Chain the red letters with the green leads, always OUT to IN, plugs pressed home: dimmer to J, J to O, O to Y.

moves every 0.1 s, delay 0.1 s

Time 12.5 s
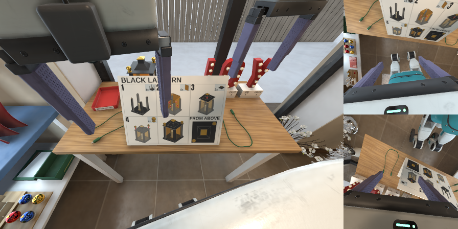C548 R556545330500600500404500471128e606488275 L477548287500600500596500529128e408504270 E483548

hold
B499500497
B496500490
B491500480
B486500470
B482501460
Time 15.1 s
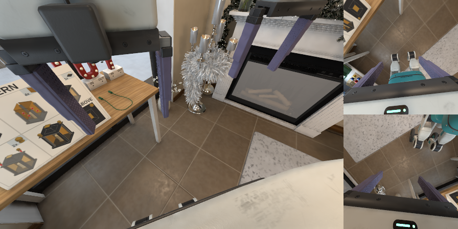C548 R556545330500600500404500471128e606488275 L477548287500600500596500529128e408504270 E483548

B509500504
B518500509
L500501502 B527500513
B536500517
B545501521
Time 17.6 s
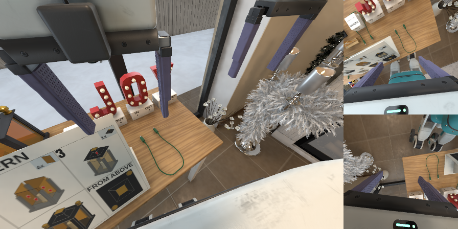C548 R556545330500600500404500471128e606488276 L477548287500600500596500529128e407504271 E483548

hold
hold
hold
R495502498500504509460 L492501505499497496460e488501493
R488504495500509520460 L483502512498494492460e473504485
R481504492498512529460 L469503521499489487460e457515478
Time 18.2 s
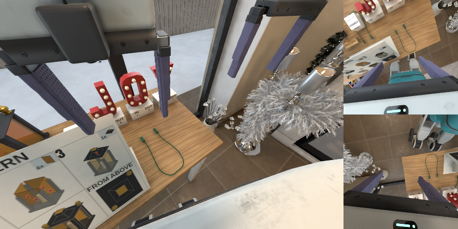C548 R554546329486599501404486477128e612493274 L473548290506600499594495533128e402504267 E483548

R475504491496514534500 L456504527501486484500
R469503490491514537460 L447505527503485486460
R467502488487513537460 L443504525506486490460
R466501487483510536472 L440503523509488495460
R464500485479508535500 L436503520511488499471
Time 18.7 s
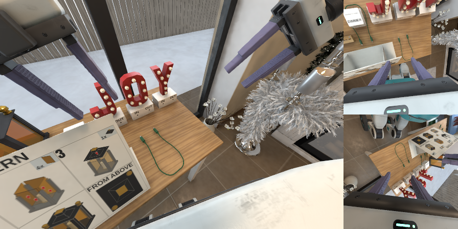C548 R539547324432573497427432505056e629529271 L448550302527596509581473553053e377519250 E483548

R463499484475505534500 L432502516511489503500e476511460
R464498484473503532500 L430501513511490507500e481508461
R466498484470501530500 L429500510511491510500e485507464
R466497483468499528500e491543497 L428501507509492512500
R465496483467496524500e485543505 L428500504507492514500
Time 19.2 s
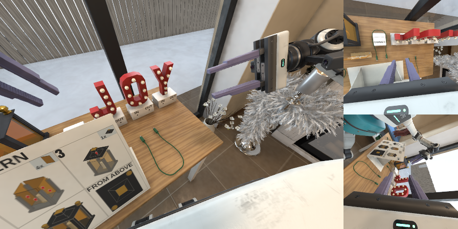C548 R518546315402508479481419556056e627559270 L407551310512593534573468561034e367524229 E483548

R464495484466492520500e478546511 L427500501506492516500
R461495484467488516500e469547518 L427499498504493518500
R457496483469484512500e461545524 L428498494502494518500
R453496482472479507500e454538531 L433497492500494518500
R450496481475476502500e448529536 L439497490498494517500
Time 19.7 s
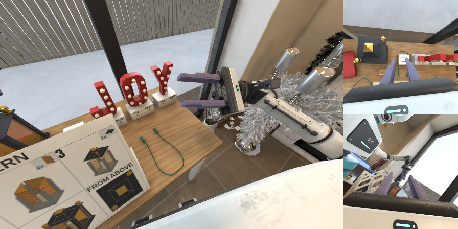C548 R495544305414465464479460589056e608584281 L368550308479590539572487568034e365527218 E483548

R447498479480475496500e446518539 L453498491497495514500
R444499479484475491500e444507541 L468498493497496510500
R443500479488475486500e443494542 L484498496498498506500
R443502479492476482500e442483541 L495499499
R443503479495479479500e443473539
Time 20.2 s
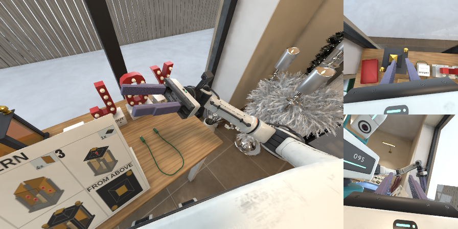C548 R468543295430462440438492578056e576586303 L353550305464587534569500573034e365527217 E483548

R443504479498482476500
R445505480502485474500
R449506483505489474500
R456507486506493476500
R461506489506496478500
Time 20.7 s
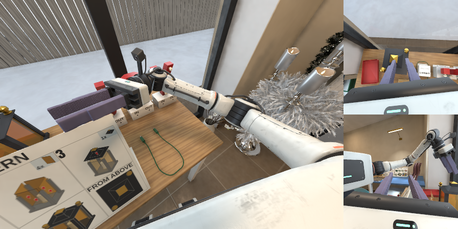C548 R439545283441491420421524556056e547565317 L353550305463587534569501573034e365527217 E483548

R458507488509499476500
R452509487512501473500
R451509486513503473500
R455509488514506475500
R465507492513508481500
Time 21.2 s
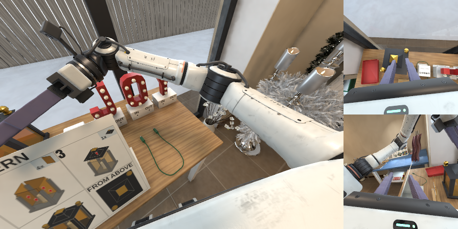C548 R415549275447532421437548561056e521538313 L353550305463587534569500573034e365527217 E483548

R475505496511507487500
R487502500506505493500
R495500501
hold
hold
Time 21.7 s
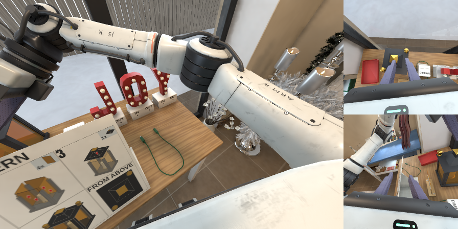C548 R405551273448550430451550572056e514530309 L353550305463587534569500573034e365527217 E483548

hold
E502500
E518500
E547500
E581500
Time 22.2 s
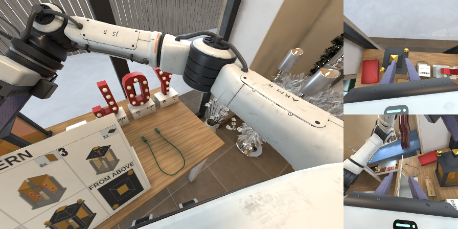C548 R409551279443550434456549575056e519530307 L359550315466587537574500568034e364527226 E487548

E605500
E613500
E602500
E574500
hold
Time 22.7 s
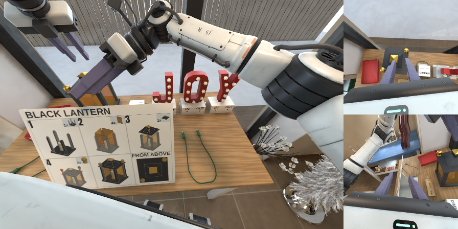C548 R448551319417550474503549587056e556530284 L424550376491587549598500518034e381527298 E519548

hold
hold
hold
hold
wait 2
R500507496
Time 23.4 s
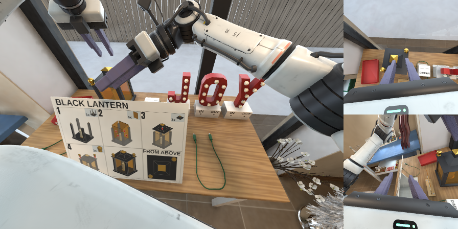C548 R451551321416550478506549587056e558530282 L429550378493587549599500514034e384527302 E521548

R500515493
R500520491
R500521489500500500492e512507499
R499519489
R499516491500500500480
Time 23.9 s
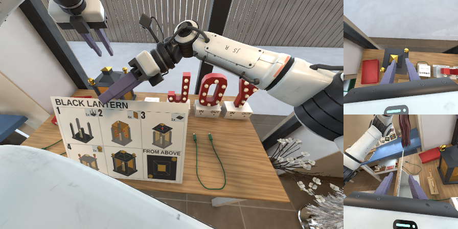C548 R450560316416550478506549587056e563534282 L429550378493587549599500514034e384527302 E521548

R500512494
R500506496
R500502498
hold
R500500501500500500464
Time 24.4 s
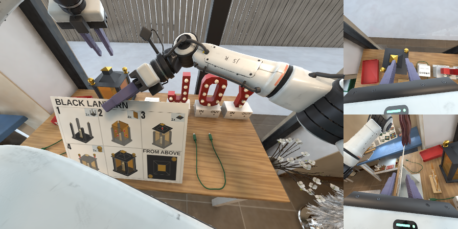C548 R450564314416550478506549587026e565536282 L429550378493587549599500514034e384527302 E521548

hold
R500500500
hold
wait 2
R501489499500500500500 L506506497499494495500
R503477499 L513512494497487490500
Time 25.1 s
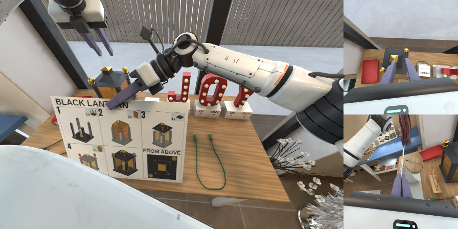C548 R451562314416550478506549587003e565535282 L430551378493587549598498518034e384527302 E521548

R513467498 L520517491495481485500
R527468498500499500500 L524520488494476483500
R541479496500497501500 L525522486493473483500
R550492495499495501500 L525523485491472483500
R554502495499495501500 L524523484490471484500
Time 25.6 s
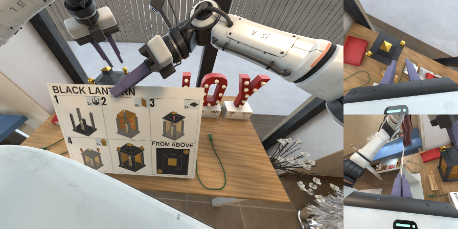C548 R464551313417550476504549587003e576530278 L441560372500592538580477555034e387529306 E521548

R554507495499496500500 L522521484490470486500
R555508493 L521520483490469488500
R555507493e536505481 L521520483489469490500
R554505494e534504479 L520520483489468491500e508501507
R554503494499500500500e532504478 L518520483489468493500e509501507
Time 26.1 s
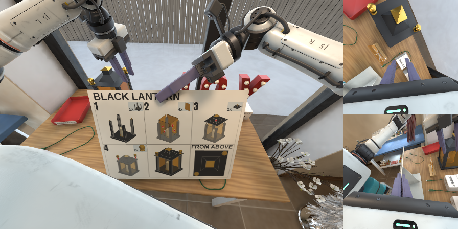C548 R494554310418550472500549587003e596534269 L453572363505598521530478593034e391531310 E521548

R554502494499502500500 L517518483489467494500e509501507
R554501494499503500500 L517518484489467496500
R554499493500504500500 L517518484489467497500
R554499493500505500500 L516519483489466499500
R553500492499506500500 L515519483489466501500
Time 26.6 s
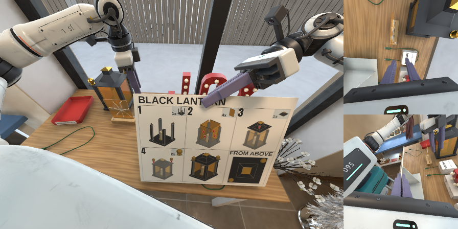C548 R524554306416550477505549587003e612536253 L462582354505600504468498595034e397533314 E521548

R553500492499507500500 L514519483490466502500
R553499492499508500500e521500465 L513520484490466503500
R553498492499509500500e519499463 L513521484490466504500
R553498492499511500500e517500462 L513523485491466506500
R552499492500512500500e515500462 L513525485492466508500
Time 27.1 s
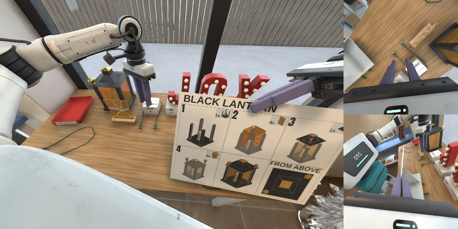C548 R556554302414550493521549584003e624537234 L471595345501599485414509550034e404536319 E521548

R552498492500513500500 L511527486492469508500
R552498491499513500500 L509529488493473507500
R552497490499514500500 L507527492496480505500
R552496490499516500500 L505521495498488504500
R552497490499516500500 L502512497499494502500
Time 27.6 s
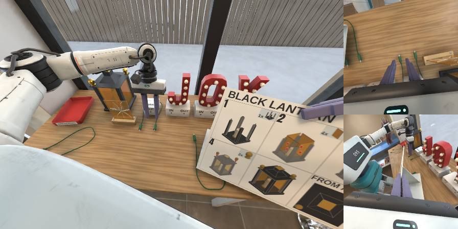C548 R584554297415550516543549576003e629538214 L475610339498597475400500508034e410542321 E521548

R551497490500516501500
R551498489500517501500
R551498488499518500500
R551497487499518500500
R550497487500519500500
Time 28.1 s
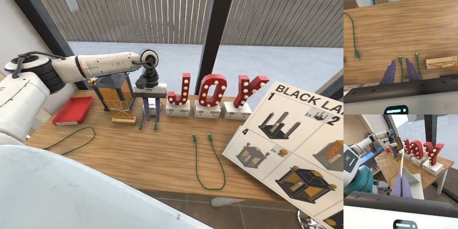C548 R610553291423550540563549560003e629538198 L475611339498597474400500506034e410543321 E521548

R550498486500519500500
R551498485499519500500
R550498485499518501500
R547499485500518501500
R542499486500516500500
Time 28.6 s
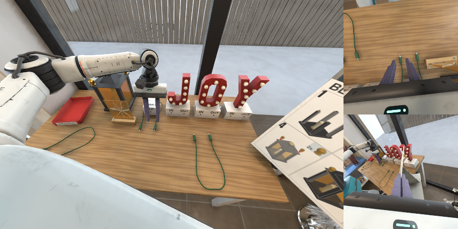C548 R637552283442549564580550534003e627538186 L475611339498597474400500506034e410543321 E521548

R535499487499514500500
R527499490500511500500e498503493
R519499493500507501500
R510499496500504501500
hold
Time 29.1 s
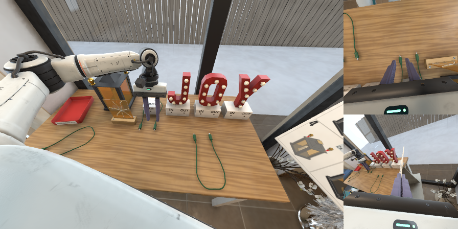C548 R653551278457550575585550517003e626538182 L475610339498597474400500506034e410542321 E521548

hold
hold
R500499500
hold
L500505500
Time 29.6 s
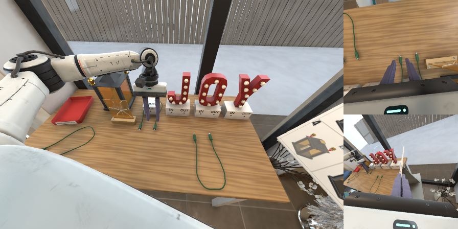C548 R653551278457550575585549516003e626538182 L475610339498597474400500506034e410542321 E521548

L501513501
L501521502
L500525502
L500524501500500500494
L500519501
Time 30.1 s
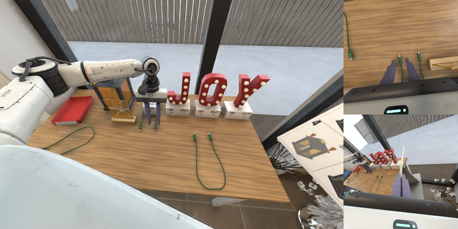C548 R653551278457550575585549516003e626538182 L476621339498597474400500506034e411546321 E521548

L500513500500499500488
L500507500
L500504500
hold
hold
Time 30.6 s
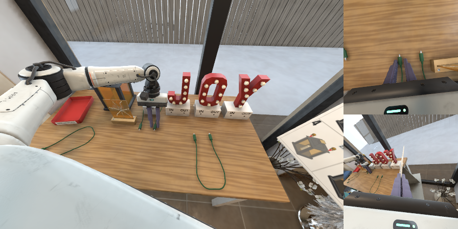C548 R653551278457550575585549516003e626538182 L476624340498597474400500506022e412548321 E521548

L500500500500500500478
hold
hold
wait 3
L498488503501504499500
L495475507502510498500
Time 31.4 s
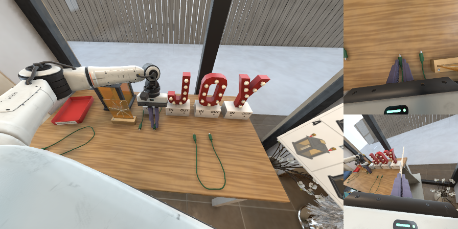C548 R653551278457550575585549516003e626538182 L475624340498597474400500506012e411547321 E521548

L490464514505519500500
L486458522510527502500
L483448534516534504500
L480439543520538506500
L479431545522540509500
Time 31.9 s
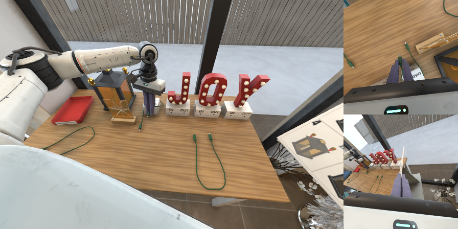C548 R653551278457550575585549516003e626538182 L469601352488599496414492551012e409535321 E521548

L477426541522542512500e489466491
L476424529519542517500e486467488
L475425517517541520500e482473485
L479426510516539520500e479471480
L484428505515536519500e478474478
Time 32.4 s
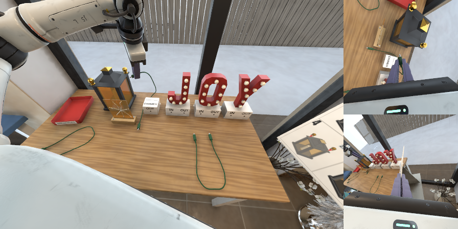C548 R653551278457550575585549516003e626538182 L455556369479584550488447584012e400519313 E521548

L490431502515532517500e480482480
L495438500514529514500e481490482
L499448493512528513500e481495482
L500457485510527513500
L501465476508525512500
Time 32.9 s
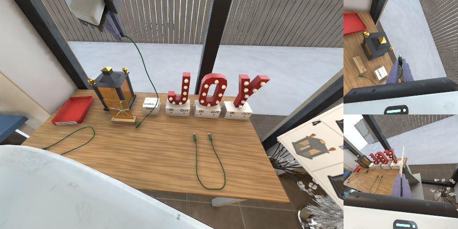C548 R653551278457550575585549516003e626538182 L453527367493566575542434562012e389514303 E521548

L500471470506524512500
L500475467506522511500
L501476469506520509500
L502474476506517506500
L505471484507515502500
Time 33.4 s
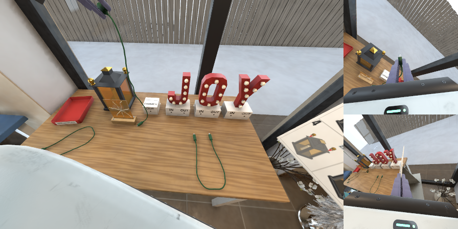C548 R653551278457550575585549516003e626538182 L453511351514555582574439528012e381516295 E521548

L510464492509514498500
L516458496510514496500
L522463496509514497500
L526474493507514498500
L526497487502514502500
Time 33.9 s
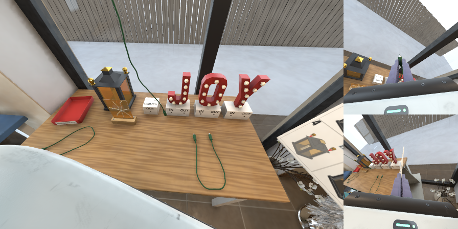C548 R653551278457550575585549516003e626538182 L463491347540541582576435495012e381515294 E521548

L523520482497515507500
L523539476493516511500
L525547472490516513500
L529541473490516510500e505498505
L532529475491516506500
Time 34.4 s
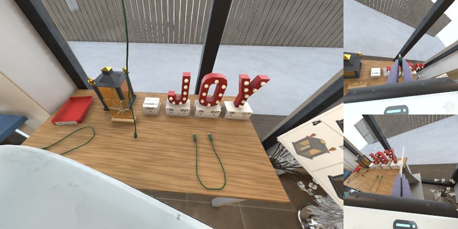C548 R653551278457550575585549516003e626538182 L477509334553558562582447479012e382516296 E521548

L530516476493515502500
L526508476495514500500
L520504473496513499500
L514503470497513500500
L509505470497511501500
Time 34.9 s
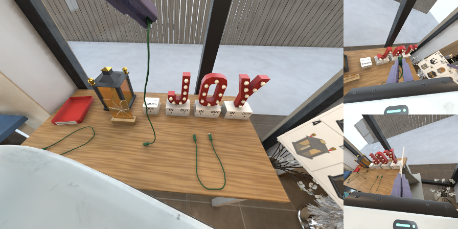C548 R653551278457550575585549516003e626538182 L489514321564564543577447465012e385515299 E521548

L506510471497510503500
L503524472496509507500e500499500
L500539473494509511500e501500501
L496554475492509516500e505502506
L493565477490509519500e509504511
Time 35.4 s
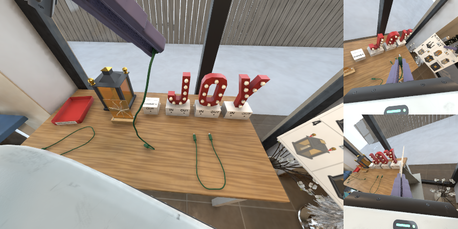C548 R653551278457550575585549516003e626538182 L491528306561574526576453455012e386515300 E521548

L490570483489507520500e510505512
L487570491489504520500
L484567505490499519500
L482565519491495518500
L480565534494490517500e509517513
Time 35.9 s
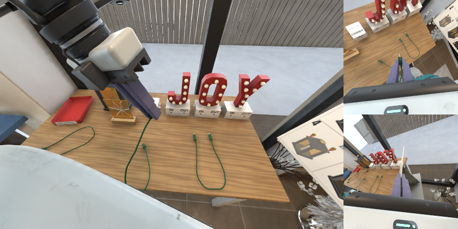C548 R653551278457550575585549516003e626538182 L484569304528596504588476459012e392521308 E521548

L479565545497487515500e508516510
L479562554501485513500
L480559559505485512500
L482552559509487510500
L484544556511490509500
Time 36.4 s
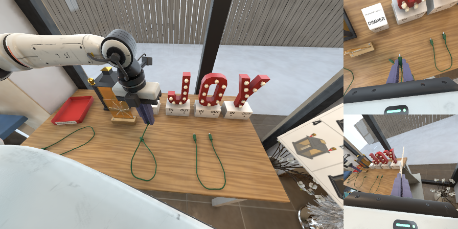C548 R653551278457550575585549516003e626538182 L474599328504600507598497481012e397531314 E521548

L487534549512492507500
L490526540511495506500
L493520529509497504500e508503505
L495516519507498503500
L498511512505499502500
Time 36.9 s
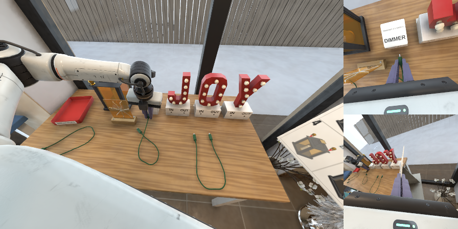C548 R653551278457550575585549516003e626538182 L468617350490596524599512492012e403535318 E521548

L499508505503499502500
L499504502
hold
hold
hold
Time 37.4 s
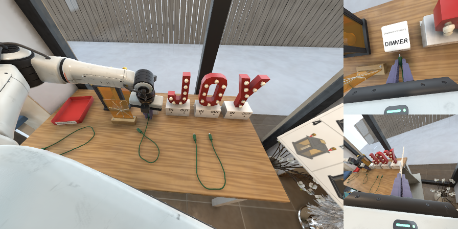C548 R653551278457550575585549516003e626538182 L467619351488596527599514493012e404535318 E521548

hold
L500500503500501500500
L500500507
L501500509
L501500510
L501500510
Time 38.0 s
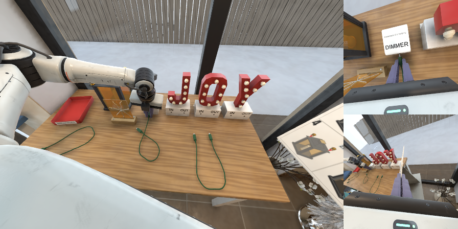C548 R653551278457550575585549516003e626538182 L467619355488596526599514492012e405536319 E521548

L501499511
L501500513
L501500515
hold
L500500512
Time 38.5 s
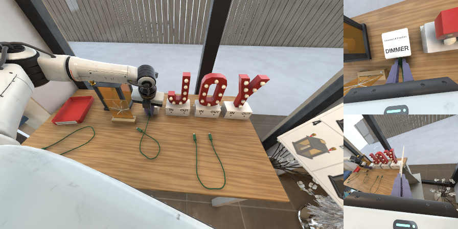C548 R653551278457549575585549517003e626538182 L468619357488596524599515492012e406536320 E521548

hold
hold
L500499505
L500499499
L500499497
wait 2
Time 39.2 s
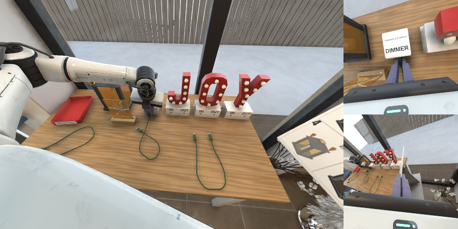C548 R653551278457550575585549516003e626538182 L468619356488596527599514493012e405536319 E521548

L500499500500500500521
L500499501
hold
L501497501
L502491497501500500500
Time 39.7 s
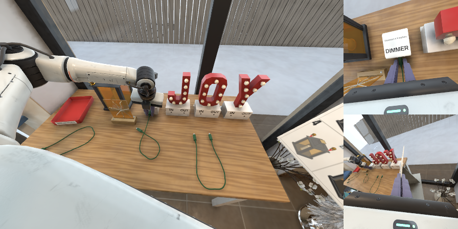C548 R653551278457550575585549516003e626538182 L468619357488596527599514492034e405536319 E521548

L502484491502499500500
L499479486502493499500
L496478482502485497500
L491483477501476496500
L487489474500470494500
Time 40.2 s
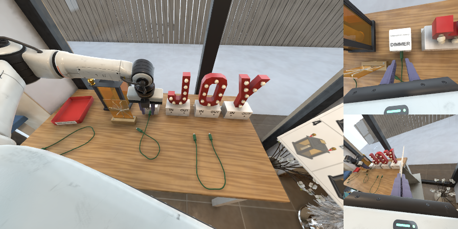C548 R653551278457550575585549516003e626538182 L466609348486595528598510514033e402533318 E521548

L486494474500467494500e489497494
L486498475500467495500e491498495
L486502477500470496500e492501495
L488505479500473497500
L490506484500479498500
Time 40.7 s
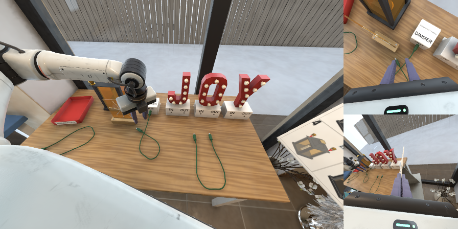C548 R653551278457550575585549516003e626538182 L459608335481596519575501566033e397532315 E521548

L494507489500486498500
L497505495500492499500
hold
L500500500
hold
hold
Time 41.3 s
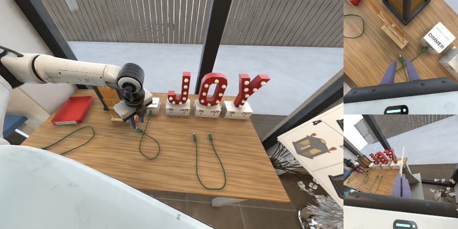C548 R653551278457550575585549516003e626538182 L457610332481597517565500576033e396534314 E521548

L500508500500497500489
L501518501500493500500
L501524502500492500500
L501525502500493500500
L501522501500495500500
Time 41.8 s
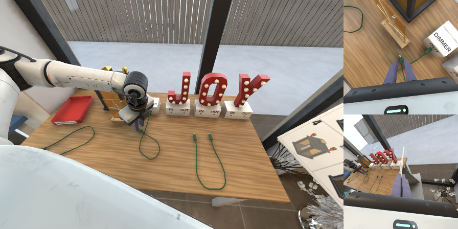C548 R653551278457550575585549516003e626538182 L458619333478597514557500582022e399537316 E521548

L500517500
L500510500
L500505500
hold
hold
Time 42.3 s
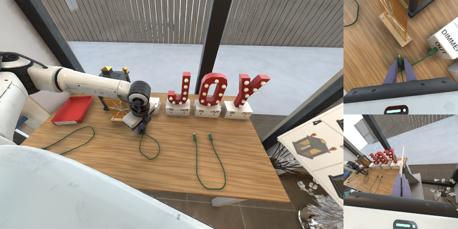C548 R653551278457550575585549516003e626537182 L458624333478597514555500583022e400540317 E521548

L500500500500500500477
hold
hold
hold
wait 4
L501493501500503500500
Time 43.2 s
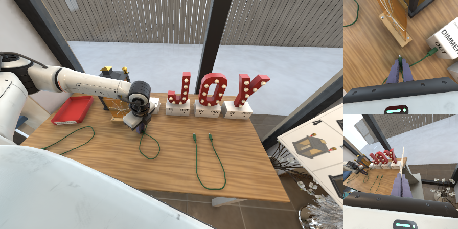C548 R653551278457550575585549516003e626538182 L458624333478597514556501583012e400540317 E521548

L502484503500505500500
L502473505501507501500
L501466508501510502500e497483498
L505459511501516502500e501481499
L512458511502521503500e503480501
